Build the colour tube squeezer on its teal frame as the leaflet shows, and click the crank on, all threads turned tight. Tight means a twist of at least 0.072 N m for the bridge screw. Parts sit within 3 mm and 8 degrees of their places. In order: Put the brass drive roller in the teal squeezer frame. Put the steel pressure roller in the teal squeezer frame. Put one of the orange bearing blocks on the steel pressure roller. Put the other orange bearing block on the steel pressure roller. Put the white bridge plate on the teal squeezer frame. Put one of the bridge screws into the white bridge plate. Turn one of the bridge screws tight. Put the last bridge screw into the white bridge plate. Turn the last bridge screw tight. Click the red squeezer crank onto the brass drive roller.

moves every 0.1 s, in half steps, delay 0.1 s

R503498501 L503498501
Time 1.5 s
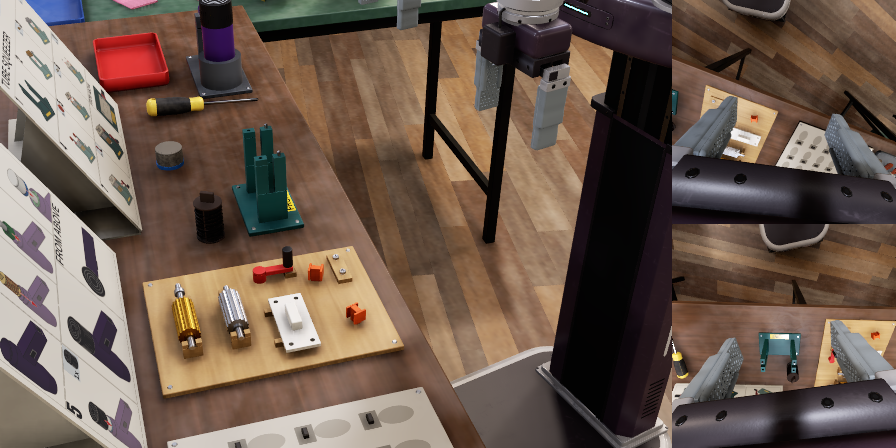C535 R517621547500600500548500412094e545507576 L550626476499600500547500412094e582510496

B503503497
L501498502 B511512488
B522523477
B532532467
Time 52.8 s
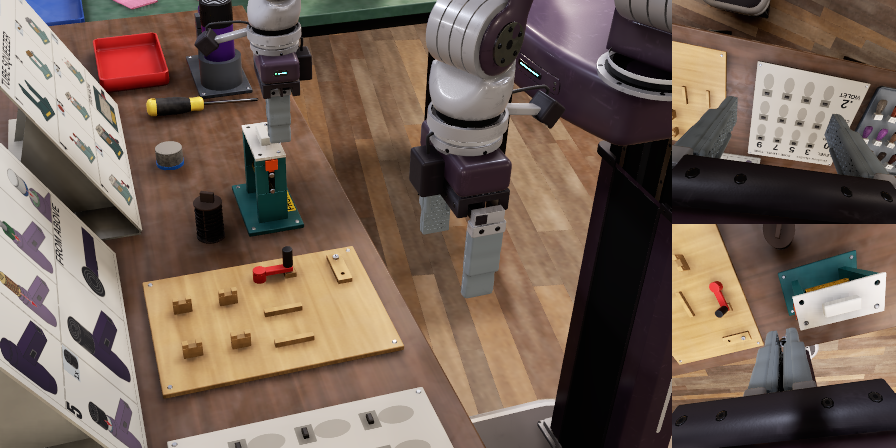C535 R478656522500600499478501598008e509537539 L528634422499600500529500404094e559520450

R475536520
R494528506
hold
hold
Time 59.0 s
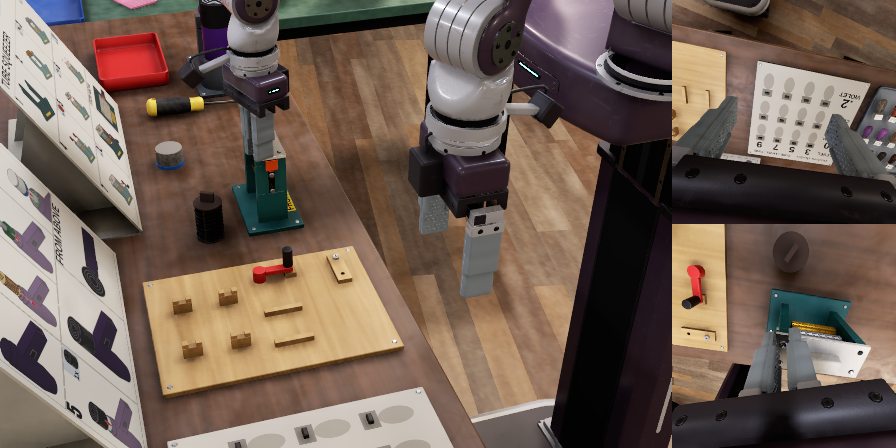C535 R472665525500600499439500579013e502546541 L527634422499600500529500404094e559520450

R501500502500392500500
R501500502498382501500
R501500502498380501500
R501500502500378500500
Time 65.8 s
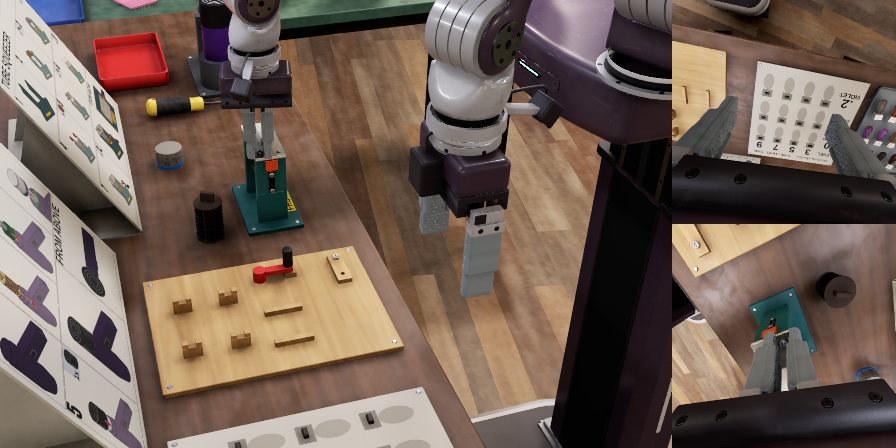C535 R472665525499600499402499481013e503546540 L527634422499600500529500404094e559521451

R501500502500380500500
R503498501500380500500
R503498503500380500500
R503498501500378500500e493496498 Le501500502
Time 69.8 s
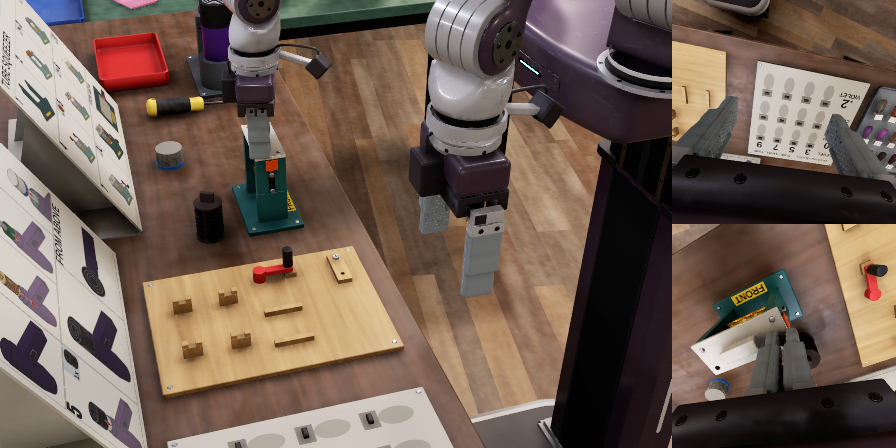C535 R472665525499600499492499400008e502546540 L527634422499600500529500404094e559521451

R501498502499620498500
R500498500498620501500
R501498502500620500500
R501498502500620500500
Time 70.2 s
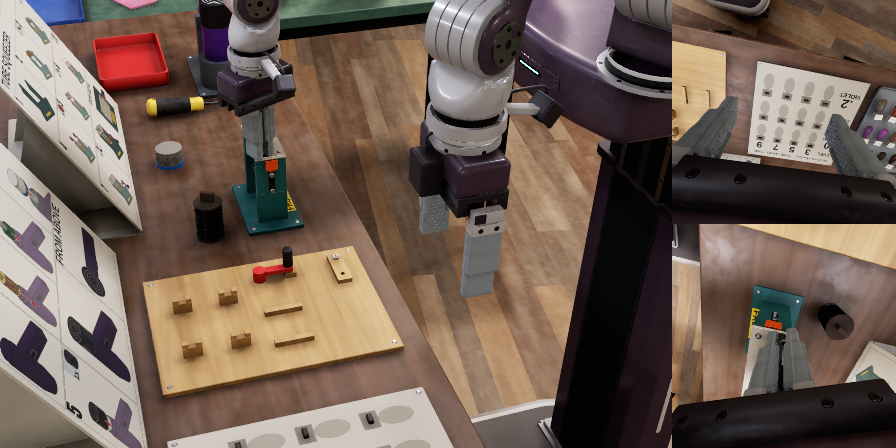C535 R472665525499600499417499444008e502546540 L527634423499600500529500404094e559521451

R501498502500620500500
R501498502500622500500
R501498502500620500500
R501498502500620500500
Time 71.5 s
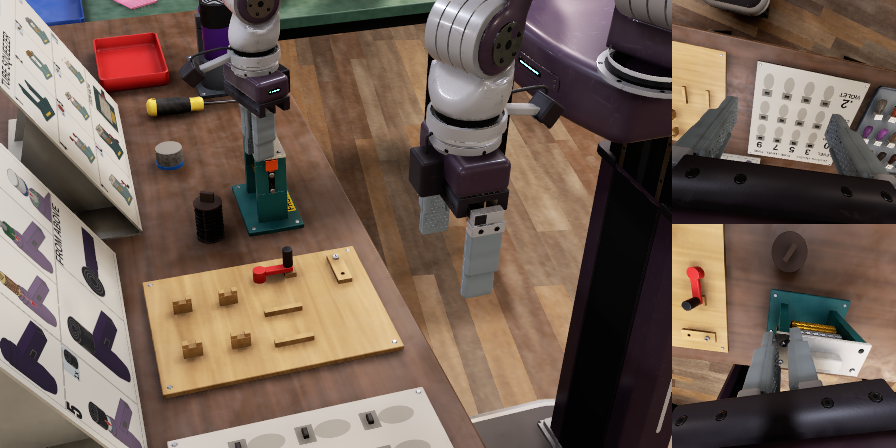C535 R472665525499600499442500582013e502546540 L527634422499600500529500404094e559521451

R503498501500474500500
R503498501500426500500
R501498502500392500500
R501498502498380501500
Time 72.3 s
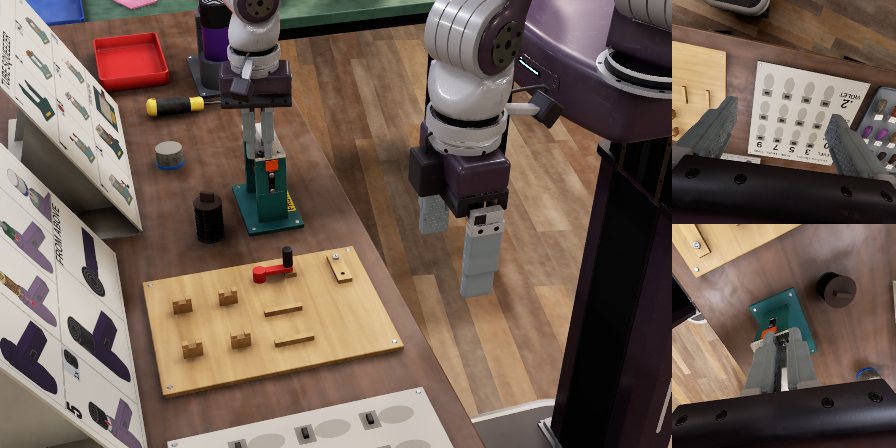C535 R472665525499600499402499481013e503546541 L527634422499600500529500404094e559521451

R501498502500378500500
R501498502500378500500
R503498503500378500500
R503498503500380500500
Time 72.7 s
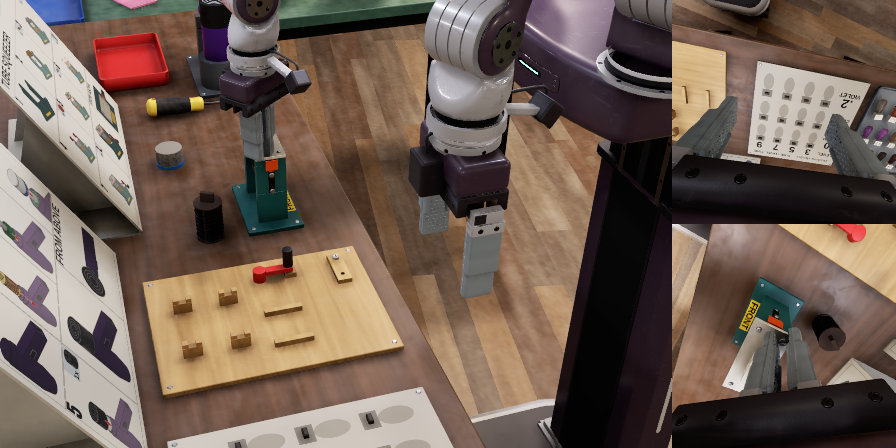C535 R472665525499600499453499412013e503546541 L527634422499600500529500404094e559521451

R501498502499382503500
R501498502499380503500
R503498501500378500500
R503500501500378500500
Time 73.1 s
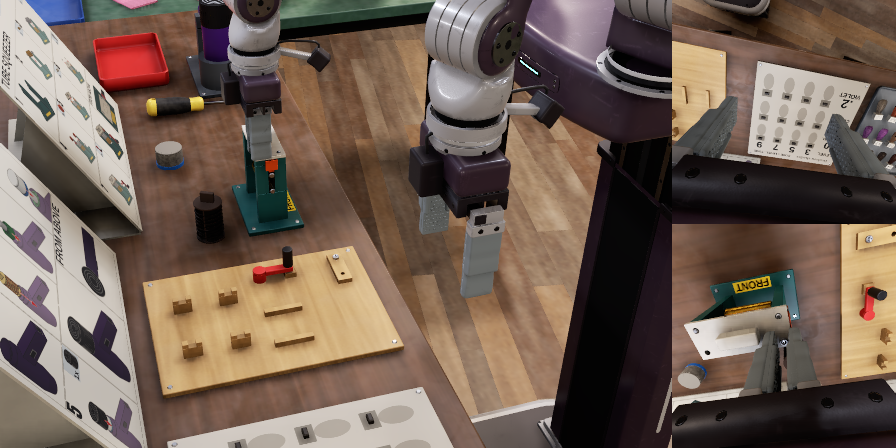C535 R472665525499600499539499408013e503546541 L527634422499600500529500404094e559521451

R501500502501380502500
R501498502501378502500
R503498501501380502500
R503498501500380500500
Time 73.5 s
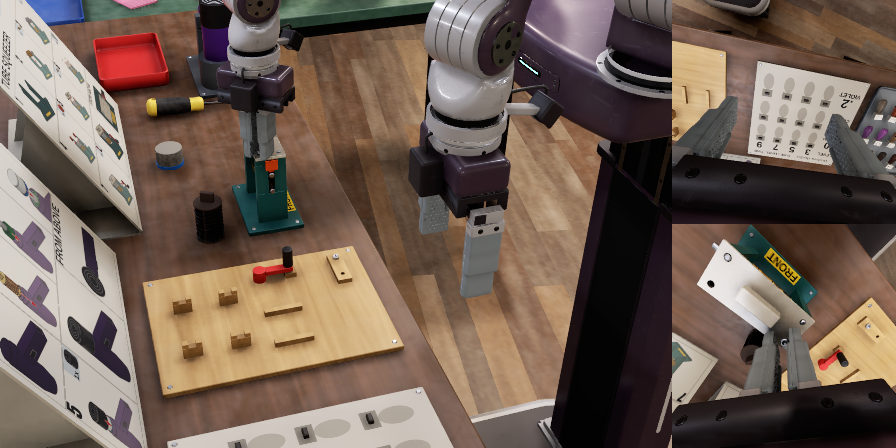C535 R472665525499600499597500474013e503546541 L527634422499600500529500404094e559521451

R503498501500380500500
R501498502501380502500
R501500502501378502500
R503500501500380500500
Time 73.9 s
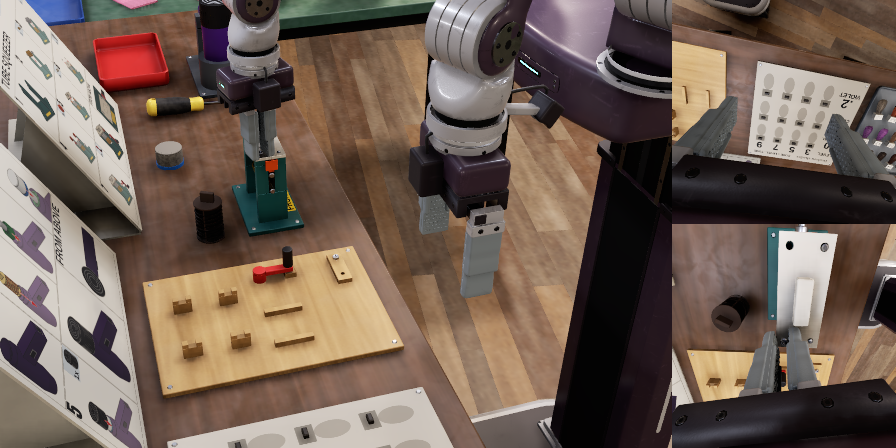C535 R472665525499600499581501559013e503546541 L527634422499600500529500404094e559521451

R503498503500380500500
R501498504498380501500
R501498502498406501487
R501498502499452503500
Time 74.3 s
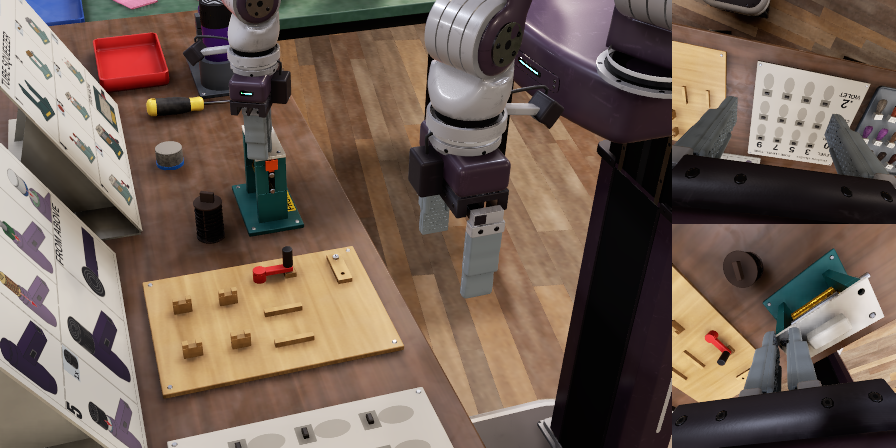C535 R472665525500600499505501600013e503546541 L527634422499600500529500404094e559521451

hold
R503498501500500500500
R503498501500528500500
R503498501500574500500
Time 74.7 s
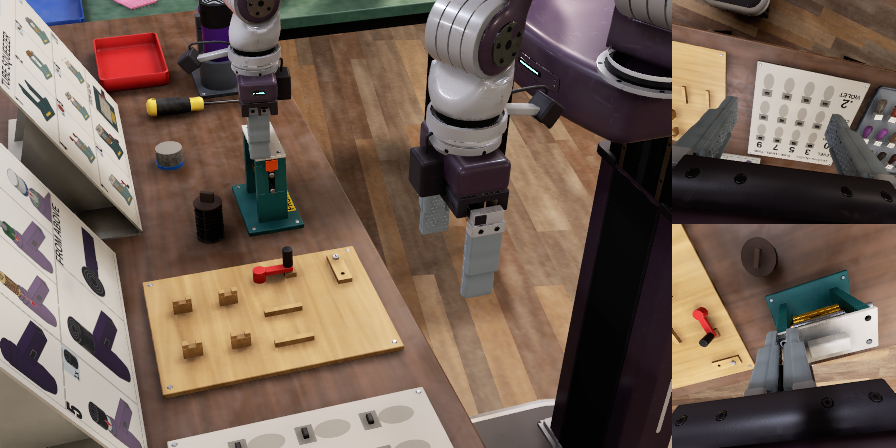C535 R472665525499600499484501599008e503546541 L527634422499600500529500404094e559521451

R503498501499608498500
R503498501499618498500
R503498501499620498500
R502498499500622500500
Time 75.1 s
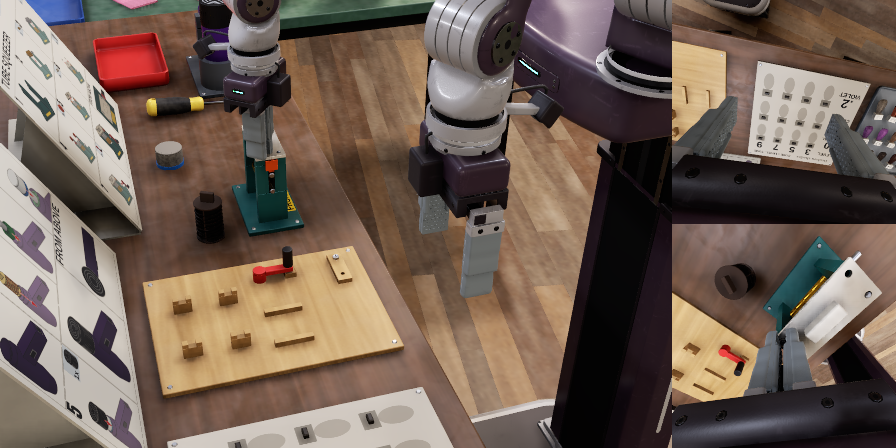C535 R472665525499600499550501587008e503546541 L527634423499600500529500404094e559521451

R500498500500620500500
R500498500499622498500
R500498500499622498500
R500498500500620500500
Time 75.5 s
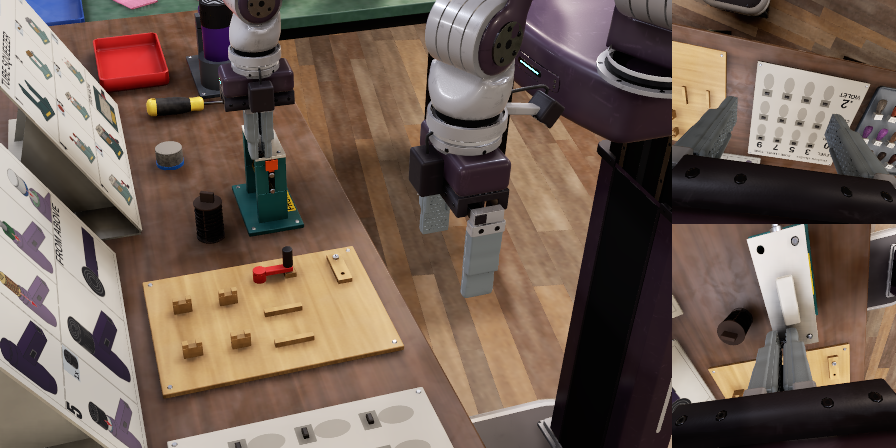C535 R472665525499600499599501514008e503547541 L527634423499600500529500404094e559521451

R500498500500620500500
R500498500498620501500
R500498500498620501500
R500498500498622501500
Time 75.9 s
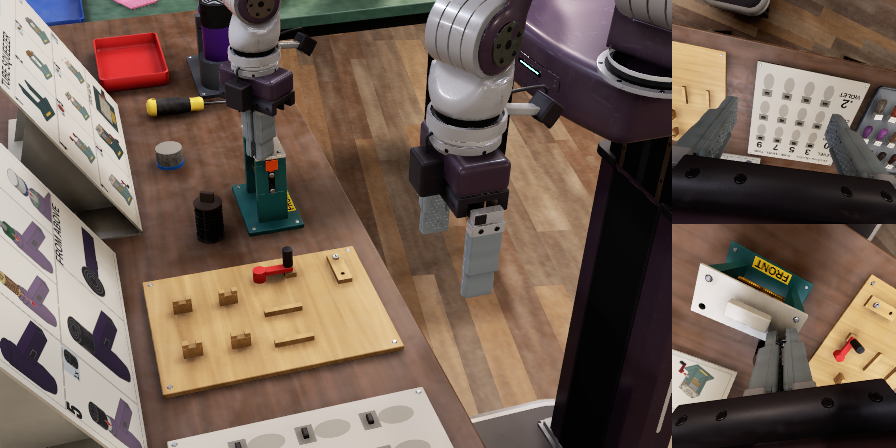C535 R472665525499600500573500432008e503547541 L527634422499600500529500404094e559521451

R500498500497620499500
R500498500498620501500
R500498500500620500500
R500498500500622500500
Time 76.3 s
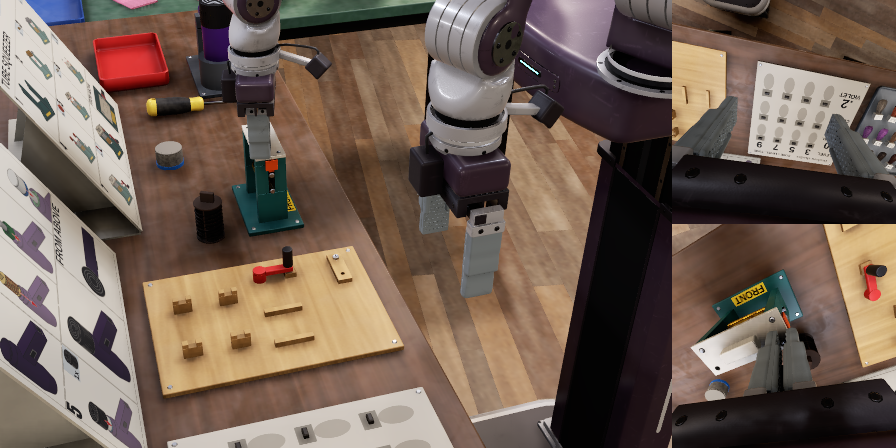C535 R472665525499600499493499400008e503547541 L527634422499600500529500404094e559521451

R501498502500620500500
R501498502498622501500
R501498502498620501500
R501498502500620500500
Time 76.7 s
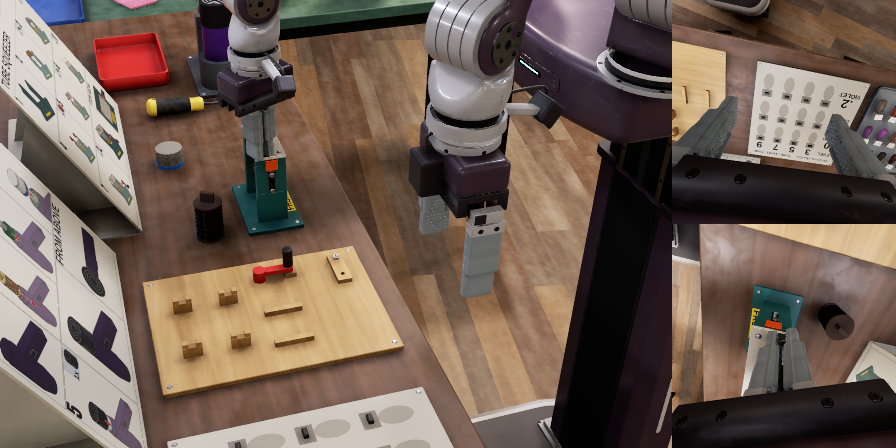C535 R472665525499600499417499444008e503547541 L527634422499600500529500404094e559521451

R501498502500620500500
R501498502500620500500
R501498502500622500500
R501498502500620500500
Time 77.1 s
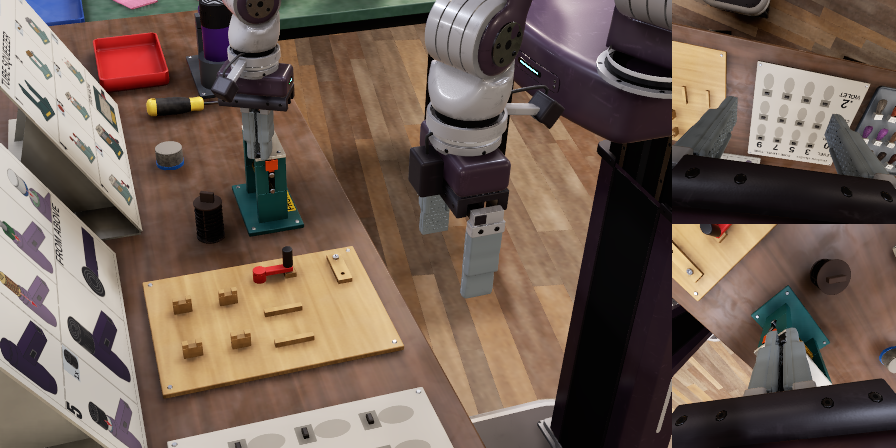C535 R472665525499600499405500530008e503547541 L527634422499600500529500404094e559521451

R501498502500594500500
R501498502500548500500
hold
hold
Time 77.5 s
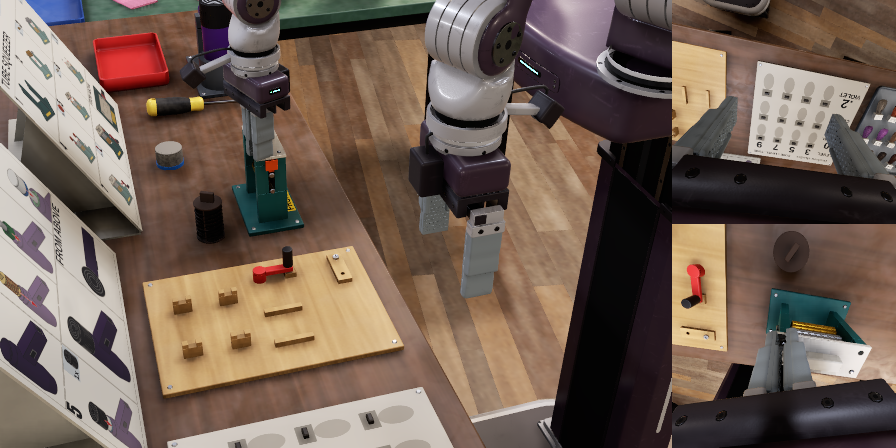C535 R472665525499600499442500581008e503547541 L527634422499600500529500404094e559521451

R501498502500500500510
R501498502500500500505
R503498501500492500500
R503498501498450501500
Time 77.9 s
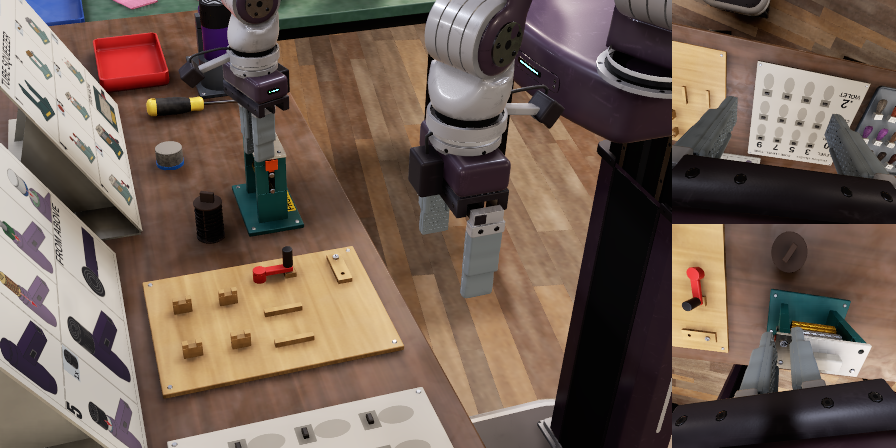C535 R472665525499600499442500582014e503547541 L527634422499600500529500404094e559521451

R503498501498406501500
R503498503501386502500
R503498501501382502500
R501498502500382500500
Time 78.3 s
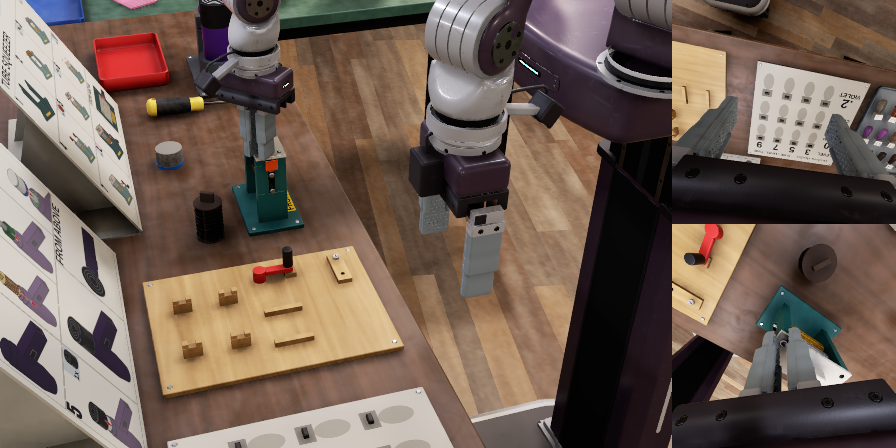C535 R472665525499600499407499538013e503546541 L527634422499600500529500404094e559521451

R501498502500382500500
R501498502500382500500
R503498501500382500500
R503498501500382500500
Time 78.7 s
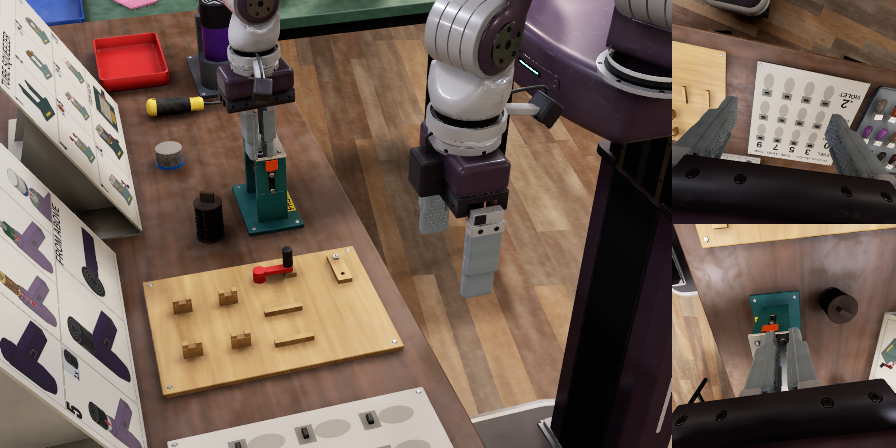C535 R472665525499600499412499453013e503547541 L527634422499600500529500404094e559521451

R501498502498384501500
R501498502498384501500
R501500502501382502500
R501500502501382502500
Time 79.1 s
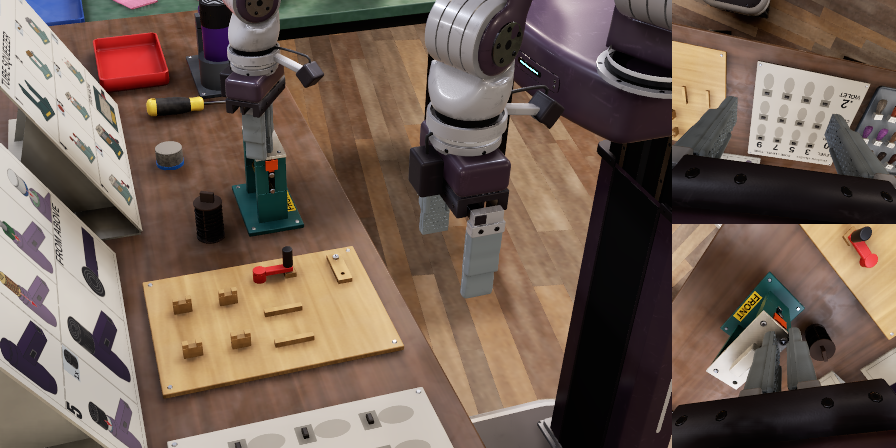C535 R472665525499600499479499402013e503546541 L527634422499600500529500404094e559521451

R503498501500380500500
R503498501500380500500
R501498502501380502500
R501498502501382502500
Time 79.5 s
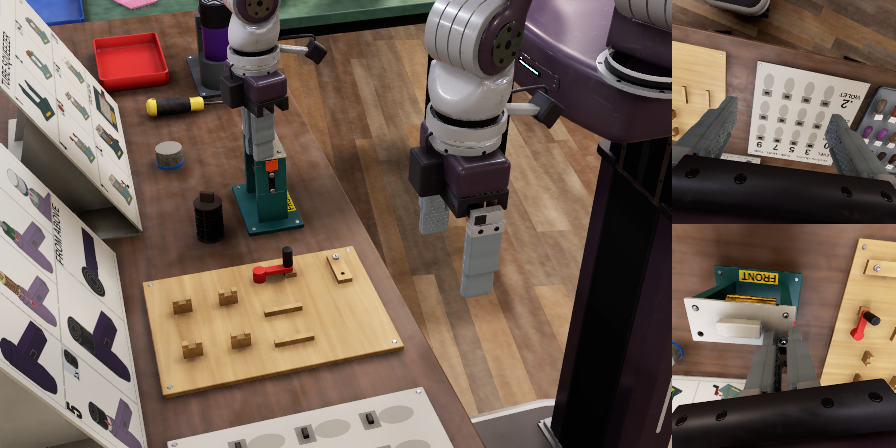C535 R472665525500600499562499422013e503547541 L527634422499600500529500404094e559521451

R503498501500382500500
R503498501500384500500
R501500502501384502500
R501500502501382502500
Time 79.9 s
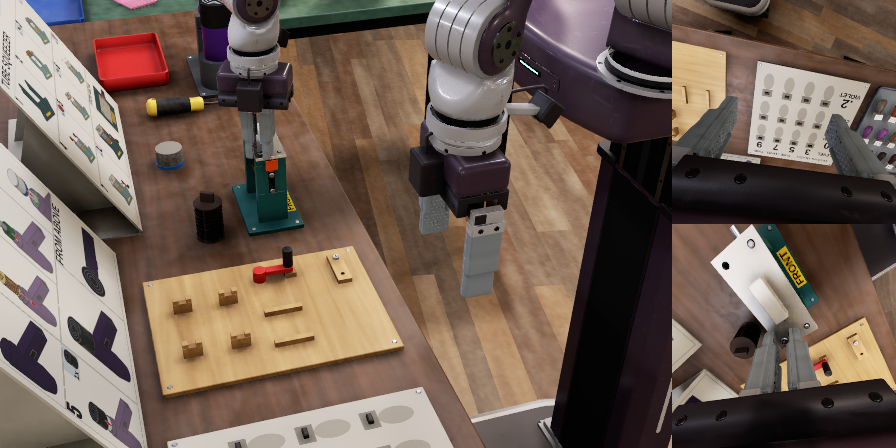C535 R472665525500600499600500497013e503547541 L527634422499600500529500404094e559521451

R503498503500380500500
R503498503500382500500
R501498502498382501500
R501498502498382501500
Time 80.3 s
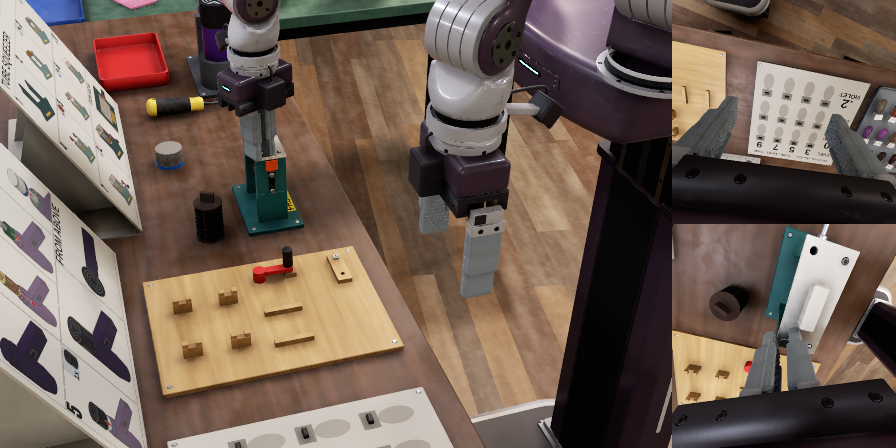C535 R472665525500600499566501575013e503547541 L527634422499600500529500404094e559521451

R501498502501388502487
R503498501501428502500
hold
hold
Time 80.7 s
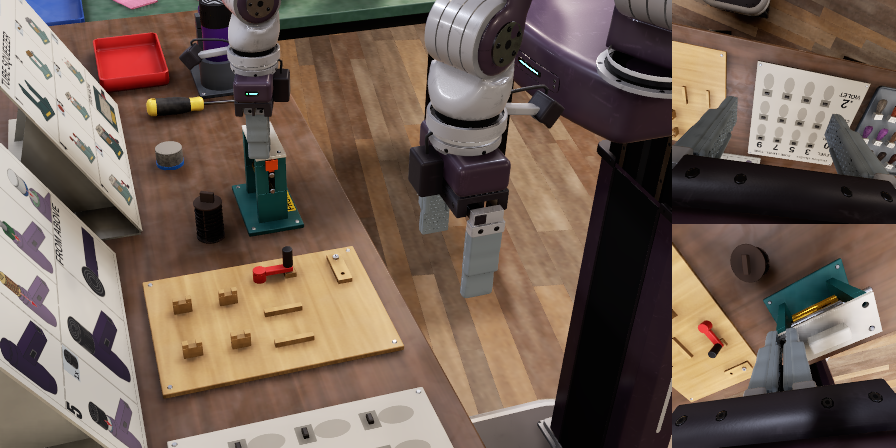C535 R472665525499600500498500600007e504547541 L527634422499600500529500404094e559521451

R503498501498508501500
R503500501500548500500
R503500501499592498500
R503500501499616498500
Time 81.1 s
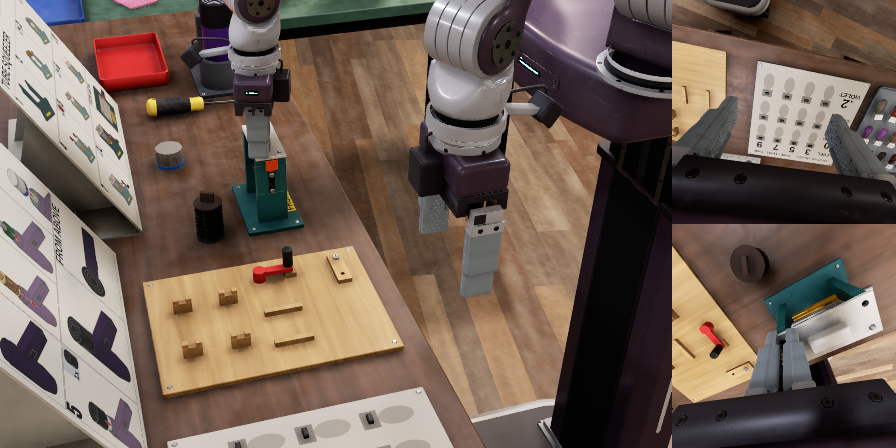C535 R472665525499600499511501599007e504547541 L527634423499600500529500404094e559521451

R503500501499618498500
R502498499500618500500
R502498499500618500500
R502498499499616498500
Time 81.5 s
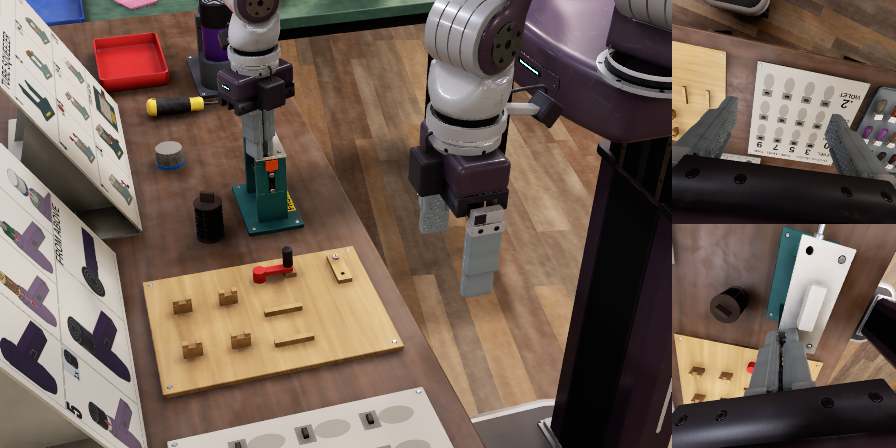C535 R472665526499600499583501556007e503547541 L527634423499600500529500404094e559521451

R500498500499620498500
R500498500499618498500
R500498500500620500500
R500498500500618500500
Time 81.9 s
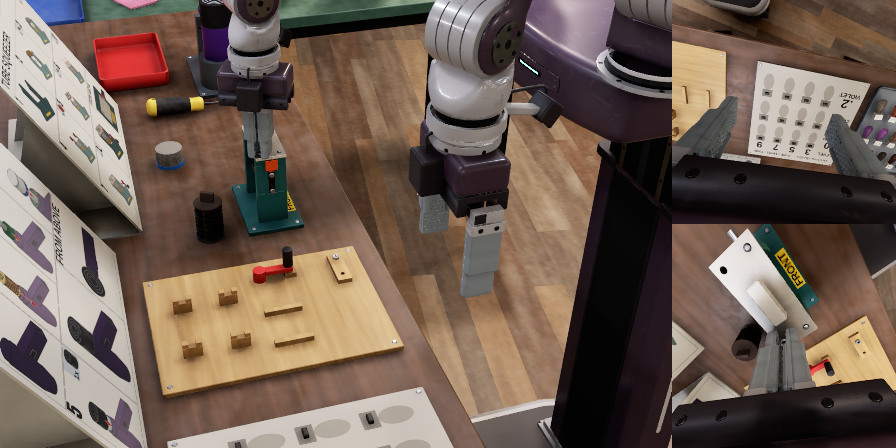C535 R472665526500600500596500473007e503547541 L527634423499600500529500404094e559521451

R500498500498618501500
R500498500498618501500
R500498500500620500500
R500498500500618500500
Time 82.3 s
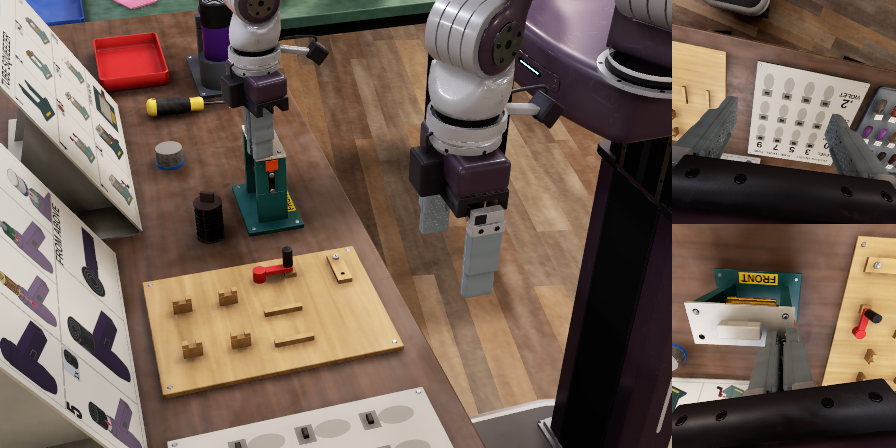C535 R472665525499600499540500408008e503547541 L527634422499600500529500404094e559521451

R501498502498618501500
R503498501498618501500
R504498501499618498500
R502498499499618498500
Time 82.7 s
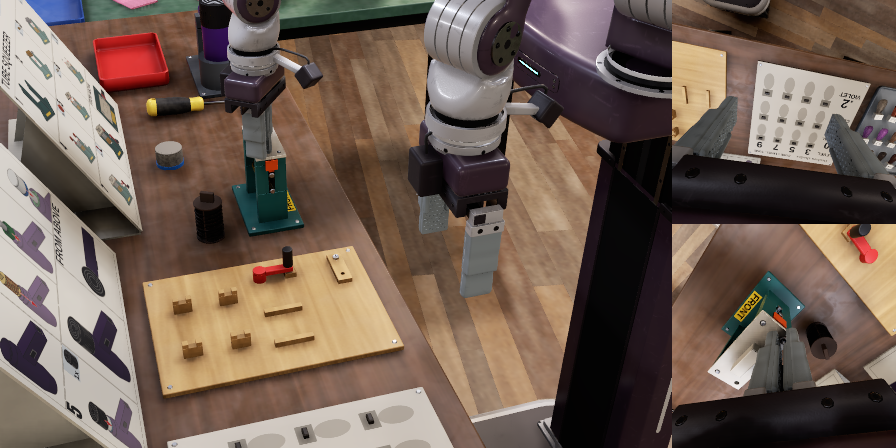C535 R472665525499600499456499410007e503547541 L527634423499600500529500404094e559521451

R500498500498620501500
R500498500500618500500
R501498502500620500500
R501500502500618500500
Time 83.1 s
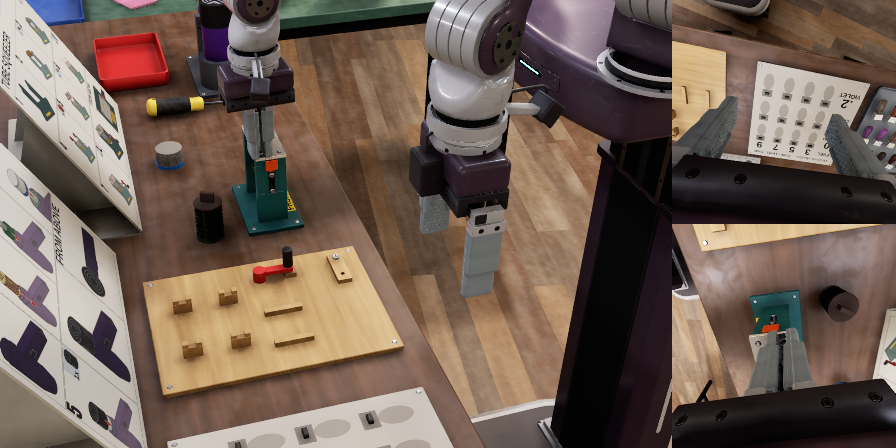C535 R472665525500600499403500477008e503547541 L527634423499600500529500404094e559521451

R501500502500618500500
R500498500500618500500
R501498502500612500500
R501498502500570500500
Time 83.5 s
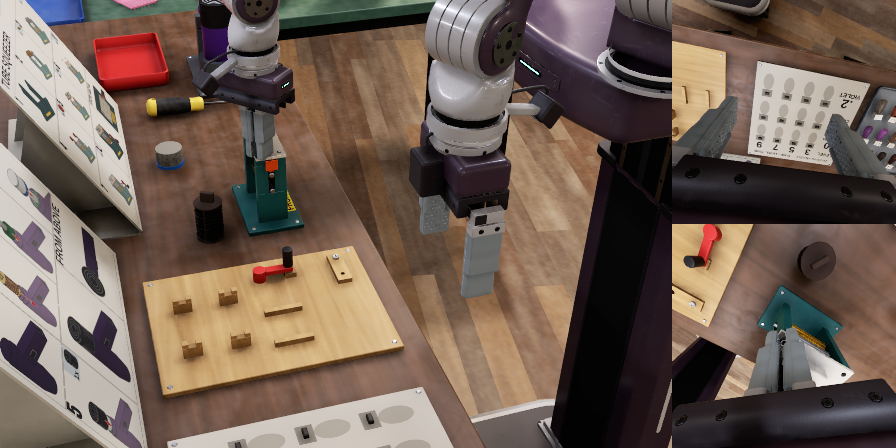C535 R472665525500600499420500559007e503547541 L527634422499600500529500404094e559521451

R503498501500526500500
hold
hold
hold
